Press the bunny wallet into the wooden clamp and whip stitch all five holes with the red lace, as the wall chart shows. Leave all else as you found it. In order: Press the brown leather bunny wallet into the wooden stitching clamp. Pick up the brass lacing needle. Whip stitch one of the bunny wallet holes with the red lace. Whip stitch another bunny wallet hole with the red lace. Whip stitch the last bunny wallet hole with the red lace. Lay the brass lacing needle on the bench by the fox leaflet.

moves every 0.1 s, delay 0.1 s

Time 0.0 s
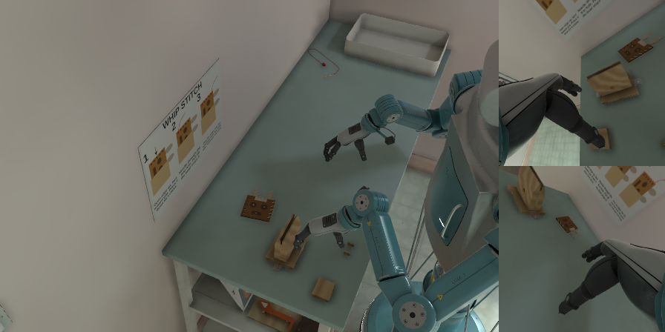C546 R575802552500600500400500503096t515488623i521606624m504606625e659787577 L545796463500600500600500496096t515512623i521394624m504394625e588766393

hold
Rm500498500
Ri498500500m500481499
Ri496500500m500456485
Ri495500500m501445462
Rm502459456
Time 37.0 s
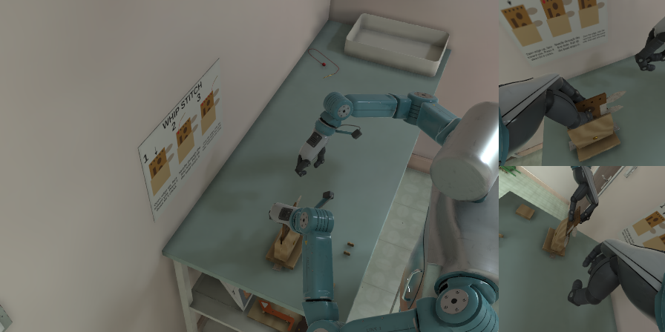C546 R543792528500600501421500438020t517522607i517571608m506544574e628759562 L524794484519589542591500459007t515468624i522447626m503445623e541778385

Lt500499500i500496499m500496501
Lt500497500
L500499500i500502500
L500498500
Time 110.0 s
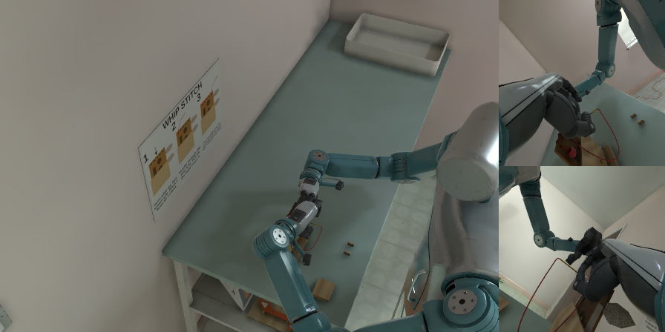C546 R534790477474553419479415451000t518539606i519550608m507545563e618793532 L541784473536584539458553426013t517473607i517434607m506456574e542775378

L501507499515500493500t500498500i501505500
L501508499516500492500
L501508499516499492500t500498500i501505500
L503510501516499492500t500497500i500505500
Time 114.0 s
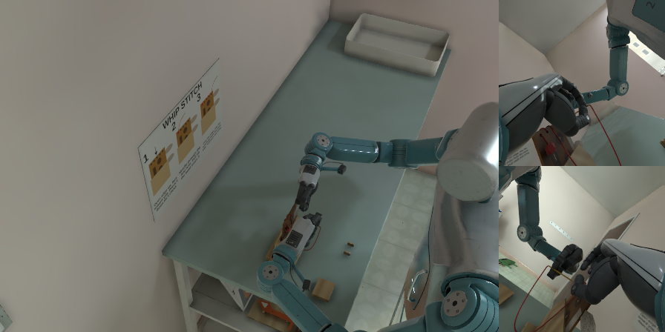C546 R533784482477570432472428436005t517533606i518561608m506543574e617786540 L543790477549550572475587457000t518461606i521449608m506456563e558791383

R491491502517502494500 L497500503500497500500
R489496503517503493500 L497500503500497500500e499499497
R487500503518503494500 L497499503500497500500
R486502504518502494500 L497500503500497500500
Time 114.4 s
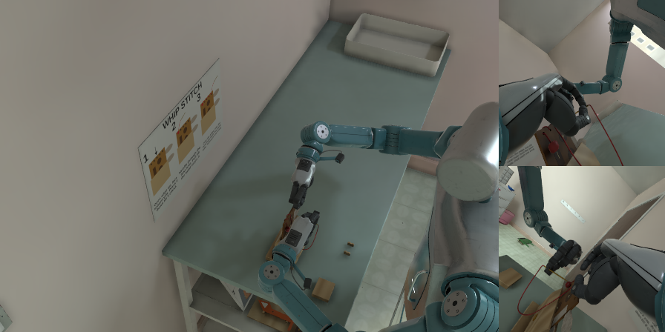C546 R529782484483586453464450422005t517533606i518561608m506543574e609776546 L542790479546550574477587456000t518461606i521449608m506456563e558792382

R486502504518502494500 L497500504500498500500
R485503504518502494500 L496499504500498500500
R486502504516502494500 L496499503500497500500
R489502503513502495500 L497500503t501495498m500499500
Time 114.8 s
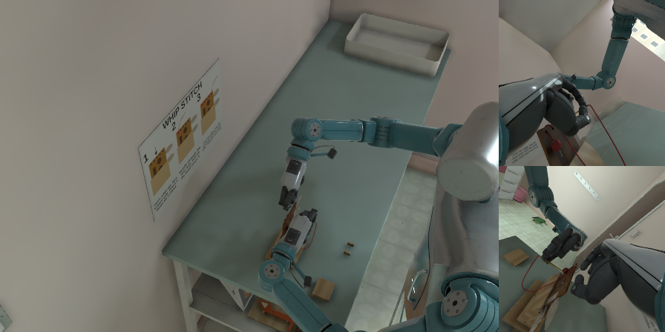C546 R524784487490597477458475413005t517533606i518561608m506543574e599768545 L540790480544550575479587455000t518461606i521449608m506456563e558791382

R493501502509502497500 L499500502
R497501501505501499500
hold
hold
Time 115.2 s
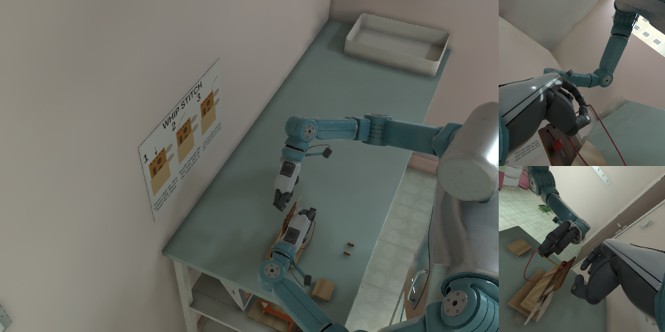C546 R521784488494599488455487411005t517533606i518561608m506543574e593763544 L540790481543550576480587455000t518461606i521449608m506455563e558791383

hold
hold
R500501501496500502500
R500502501492500504500
R500503502488500506500
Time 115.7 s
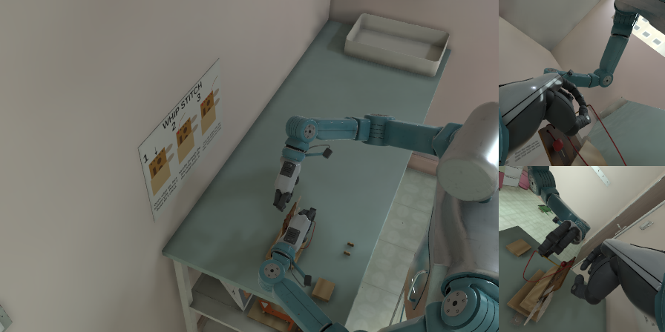C546 R521784488493599486456484412005t517533606i518561608m506543574e594764544 L539790481542550576480587455000t518461606i521449608m506455563e558791383

R500504503485499507500
R500505504483499508500e519517503
R499505504482500508500
R499505503482500508500
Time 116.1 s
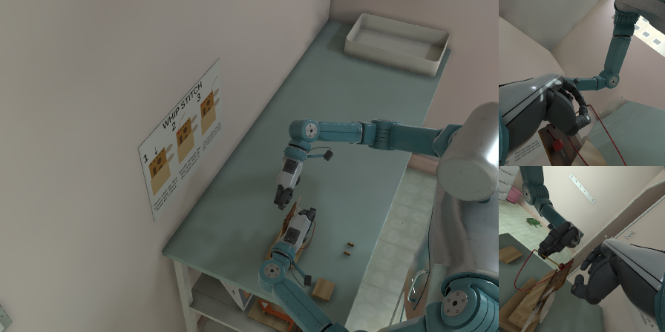C546 R521785488483593467459463417005t517533606i518561608m506543574e601771545 L540790481543550576480587455000t518461606i521449608m506455563e558791383

R499505503483500509500
R500505502483500509500
R500505502483500508500
R499505502486500506500
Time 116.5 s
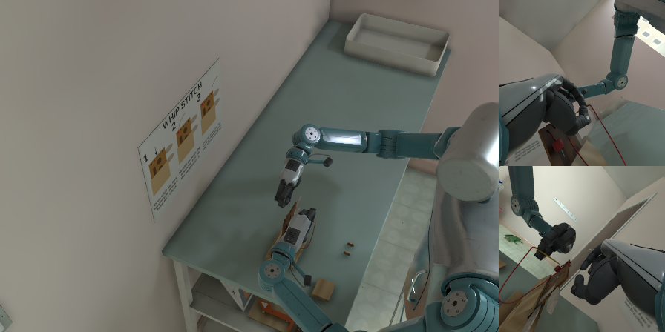C546 R520787489472579445465438429005t517533606i518561608m506543574e607779542 L540790481542550576480587455000t518461606i521449608m506455563e558792383

R499504502490500505500
hold
hold
R500499500500500500500
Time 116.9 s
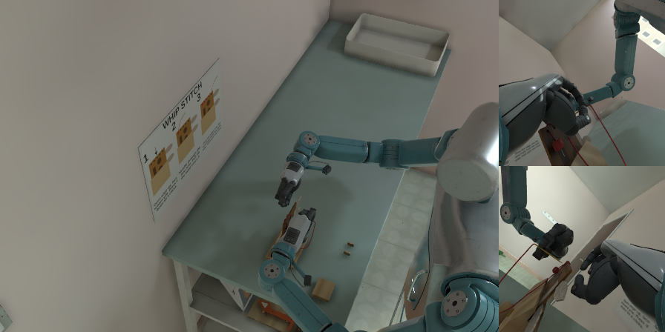C546 R520788489467567434470426440005t517533606i518561608m506543574e609785538 L539790481542550576480587455000t518461606i521449608m506455563e558792383

hold
R500500500
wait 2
L499500500500498500500
R500500499 L497500499500496498500
R500500498500499499500 L496501499499496497500
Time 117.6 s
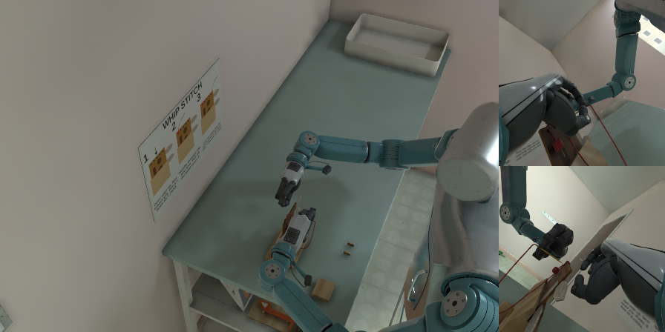C546 R520788489467567434470426440005t517533606i518561608m506543574e609785538 L539790481541549576481587454000t518461606i521449608m506455563e558792382

R500501498501498499500 L496501499499496497500
R500501499501498499500 L495500501
R501501499501497499500 L495500502500499499500
R501501498501497499500 L495499502t502495497i500506495
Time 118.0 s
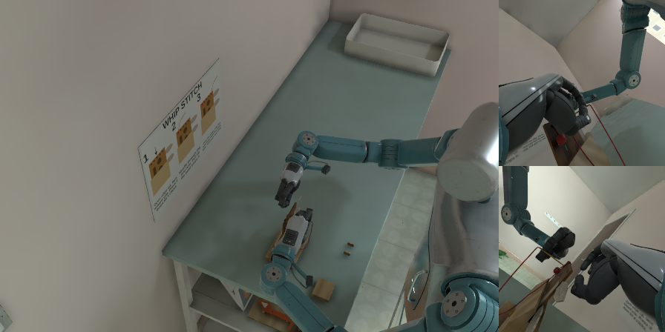C546 R520788488469568434471427438005t517533606i518561608m506543574e608784538 L537790481539549578486587453000t518461606i521449608m506455563e559793381

R500501498501497499500 L495499502
R500501497502497499500 L494500502500499500500
R500501497502496499500 L494500502500498500500
R500502496502495498500 L495500502500497500500
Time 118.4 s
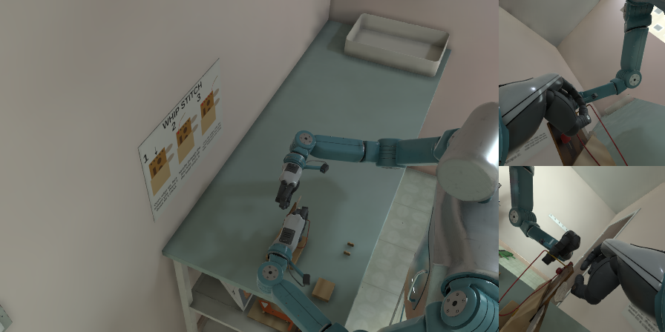C546 R520789487473570434473429435005t517533606i518561608m506543574e606783537 L535790482539549578486587453000t518461606i520449608m506455563e558792383

R500502495503494498500 L496500502500497500500
R500502495503494498500 L496500502500497500500
R500502495503493498500 L495500502500496500500
R500502495503493497500 L495500502500496500500
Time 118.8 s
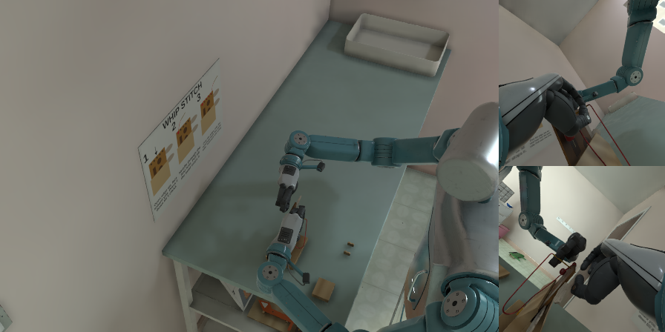C546 R521790486481573434477432431005t517533606i518561608m506543574e602781537 L533790483536549580488587452000t518461606i520449608m506455563e558792383

R500502495503493497500 L496500502500496500500
R500502496503494498500 L496500502500497500500
R500502496503495498500 L496500502500497500500
R500501497502496499500
